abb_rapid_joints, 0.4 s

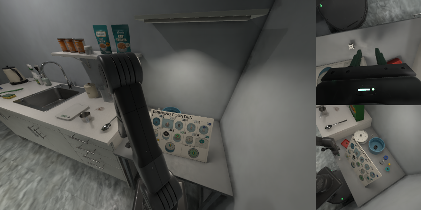R joints -39 33 120 -1 27 61, 345 148 60, 1 0 -100, 36 93 0, 40. Torso joints 460. Base. Camera -81 5 720, 82 4 -56, 5 -100 0
MoveAbsJ [-39.3,33.3,119.9,-0.5,26.5,60.6], vmax, fine, tool0;
g_MoveTo 39.8;
Set_torso [459.9];
Set_base [0.0,0.0,0.0];

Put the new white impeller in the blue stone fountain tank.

MoveAbsJ [-35.1,32.8,127.5,0.1,19.9,56.9], vmax, fine, tool0;
Set_base [0.2,-0.1,0.0];
